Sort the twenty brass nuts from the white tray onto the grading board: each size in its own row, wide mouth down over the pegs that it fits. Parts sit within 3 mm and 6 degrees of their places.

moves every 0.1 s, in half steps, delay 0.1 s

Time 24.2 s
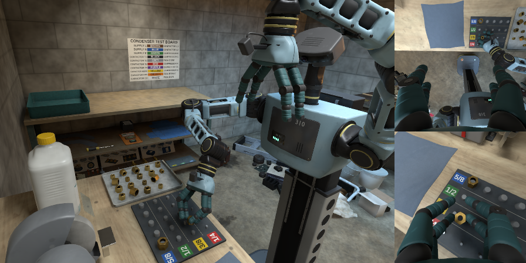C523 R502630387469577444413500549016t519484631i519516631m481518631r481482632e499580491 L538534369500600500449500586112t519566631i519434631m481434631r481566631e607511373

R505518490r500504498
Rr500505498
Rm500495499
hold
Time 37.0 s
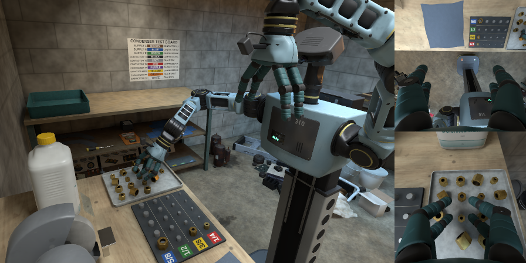C523 R450633450444577468451500587028t519478631i519522631m481523631r481477631e509578537 L538533370500600500448500586112t519566631i519434631m481434631r481566631e607511373

hold
R504500501500500500500
hold
R503502501t500505500i500494500m500495500r500505500
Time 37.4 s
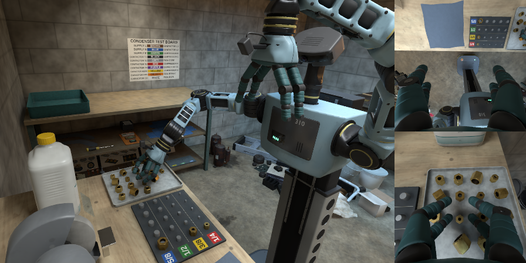C523 R450634450444577469451500587028t519478631i519522631m481523631r481477631e508578537 L538533369500600500449500586112t519566631i519434631m481434631r481566631e607511373

R504514499e496498495
R503528497t500505500m500495500
R503524497t500505500i500495500m500495500r500505500
R504514499m500495500r500505500
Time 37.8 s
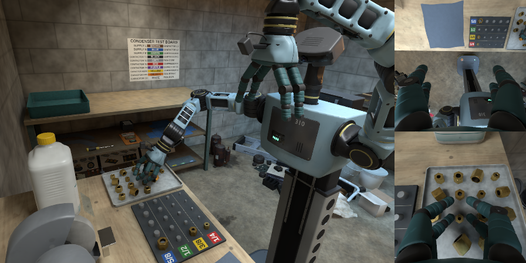C523 R450637450444577469451500587018t519483631i519517631m481518631r481482631e508578537 L538533369500600500449500586112t519566631i519434631m481434631r481566631e607512373

Rt500506498i500490497m500490497r500510497
Rt500501500i500498500m500498500r500501500
Rt500505498i500491496m500490496r500509496
R502494499t500499501i500503501m500499500r500501500
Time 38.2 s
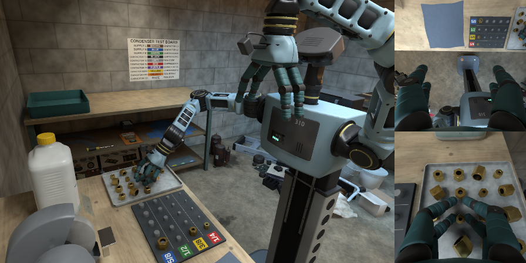C523 R451638450444577469451500587007t519487630i519511630m481515631r481485631e508578537 L538533369500600500449500586112t519566631i519434631m481434631r481566631e607512373

R504472499m500498500r500502500
R508446493500498500500
R535440472500490500500r500503500
R565452446500482500500
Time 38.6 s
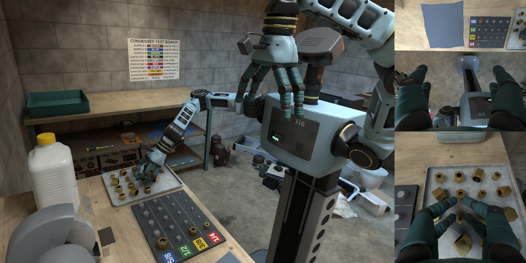C523 R451635449444577469451500587009t519487631i519513631m481515632r481484631e508577537 L538534369500600500449500586112t519566631i519434631m481434631r481566631e607512373

R590472425500476500500m500497499r500504500
R600488418500472500500
R603496415500470500500m500496499r500504499e479500460
R603498415500470500500
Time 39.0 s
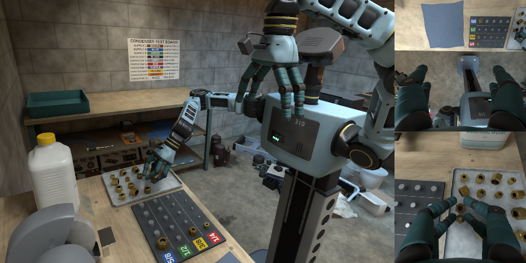C523 R466629437449577461439500579010t519487631i519513631m481515632r481485632e506577532 L538533369500600500449500586112t519566631i519434631m481434631r481566631e607512373

R603498415500470500500m500496498r500504498
R603498415499470498500m500495498
R603498415499470498500r500504498
R603498415497470499500m500495498
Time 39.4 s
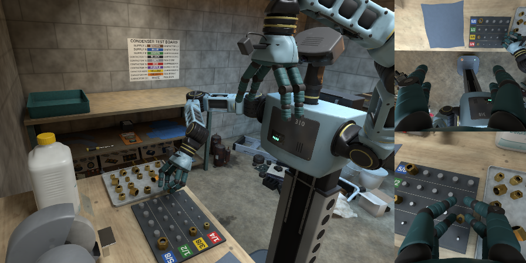C523 R484628422457577453426500567010t519487631i519513631m481515631r481485632e502578522 L538533369500600500448500586112t519566631i519434631m481434631r481566631e607511373

R604500417498470501500m500495498r500505498
R601504420498472501500
R582518434500476500500m500494498e492512429
R560532452500484500500r500506498e496512447
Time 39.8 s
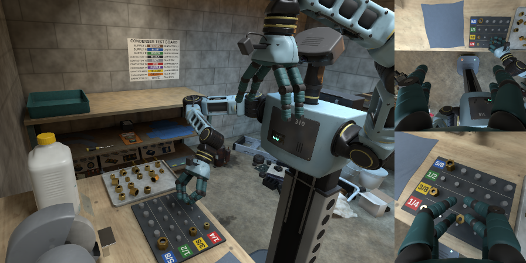C523 R501629407466577446415500553010t519487631i519513631m481515631r481485631e499581509 L538533369500600500449500586112t519566631i519434631m481434631r481566631e607511373

R534528475500490500500e499512471
hold
hold
Rm500493498
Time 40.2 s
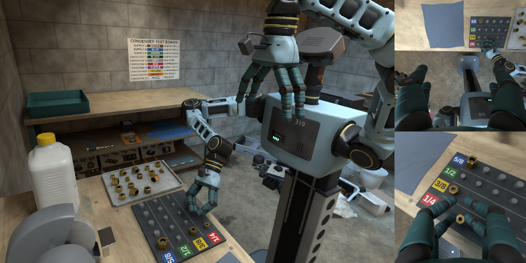C523 R507633402469577444412500548010t519487631i519513631m481515631r481485631e499582505 L538534369500600500449500586112t519566631i519434631m481434631r481566631e607511373

Rr500507498
hold
R502500499
R501502497m500493498r500507497
R501506497
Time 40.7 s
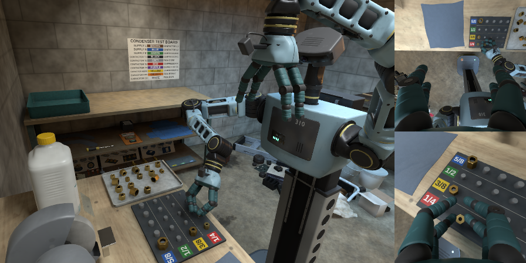C523 R507633402469577444412500548010t519487631i519513631m481515631r481485631e499582505 L538534369500600500449500586112t519566631i519434631m481434631r481566631e607511373

R500508500500498500500
R501512502m500492497r500507497
R501512502
R503512501
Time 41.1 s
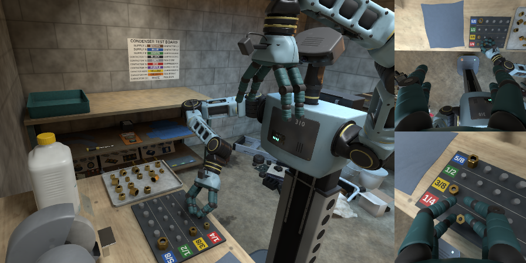C523 R507635402470577444412500547010t519487631i519513631m481515632r481486631e499583505 L538534369500600500449500586112t519566631i519434631m481434631r481566631e607511373

R502510499r500508498
Rm500492497
Rm500491497
hold
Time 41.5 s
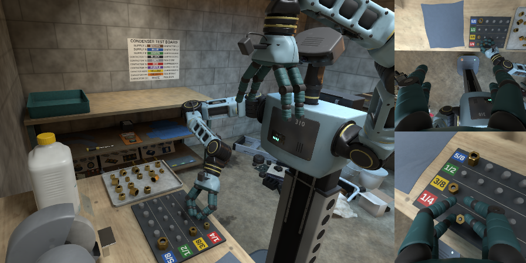C523 R507637401470577444412500547010t519487631i519513631m481514631r481485631e499584504 L538533369500600500448500586112t519566631i519434631m481434631r481566631e607511373

hold
Rr500509497
Rt500489500i500511500m500503498r500497498
R503498501t500487500i500513500m500507498r500494498
